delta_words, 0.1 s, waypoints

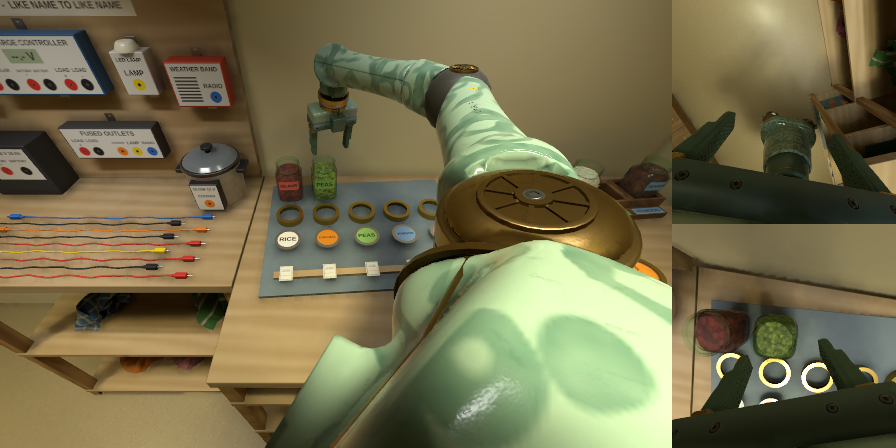R -15 402 700, -7 98 18, 92 -1 38, 79. L -527 394 57, 3 100 -2, 51 0 86, 110. Base. Head -59 45. Camera 580, 0 70 71, 100 0 0

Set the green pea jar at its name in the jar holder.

R right 0 L up 1 tipaway 0 B503502499
